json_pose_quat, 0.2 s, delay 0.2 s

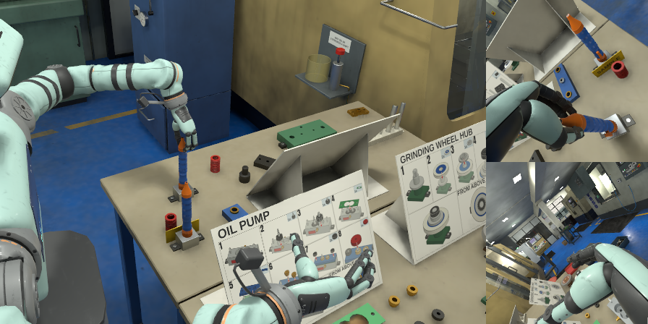R 453 -359 1327, 58 81 -7, 81 -59 -7, 81, tips 13 -10 103, 18 89 104, 3 90 105. L 449 340 1047, -1 19 -98, -43 89 17, 16, tips 13 -23 104, 19 -52 105, 5 -51 105. Base. Camera 148 -716 1788, 34 74 -59, 92 -38 6
{"right": {"position": [0.453, -0.359, 1.327], "rotation": [0.332, -0.660, -0.311, -0.598], "gripper": 0.081, "thumb": [0.013, -0.010, 0.103], "index": [0.018, 0.089, 0.104], "middle": [0.003, 0.090, 0.105]}, "left": {"position": [0.449, 0.340, 1.047], "rotation": [0.017, -0.220, 0.971, 0.093], "gripper": 0.016, "thumb": [0.013, -0.023, 0.104], "index": [0.019, -0.052, 0.105], "middle": [0.005, -0.051, 0.105]}, "base": [0.000, 0.000, 0.000]}

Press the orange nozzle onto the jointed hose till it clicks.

{"right": {"position": [0.454, -0.359, 1.327], "rotation": [0.332, -0.661, -0.311, -0.597]}, "left": {"position": [0.449, 0.340, 1.031], "rotation": [0.016, -0.220, 0.971, 0.093], "gripper": 0.001, "thumb": [0.016, -0.049, 0.094], "index": [0.018, -0.040, 0.100], "middle": [0.005, -0.039, 0.099]}}
